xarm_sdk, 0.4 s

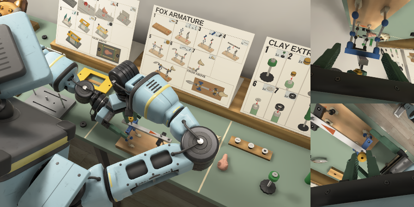R 420 -189 164, 0 0 -100, -77 64 0, 19. L 422 -187 118, 2 -91 -41, 100 2 0, 90. Base. Camera -91 -595 991, 56 33 -76, 48 -87 -3
right.set_servo_cartesian([419.7, -188.7, 164.0, -179.8, 0.0, -129.8])
right.set_gripper_position(143)
left.set_servo_cartesian([421.7, -187.2, 118.1, 179.8, 65.9, 90.8])
left.set_gripper_position(693)
base.move(0.0, 0.0, 0.0)

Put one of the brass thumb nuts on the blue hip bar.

right.set_servo_cartesian([419.7, -188.4, 164.4, -179.8, 0.0, -129.8])
right.set_gripper_position(0)
left.set_servo_cartesian([422.0, -186.4, 118.0, 179.7, 65.9, 90.8])
left.set_gripper_position(399)
base.move(0.0, -0.2, 0.0)
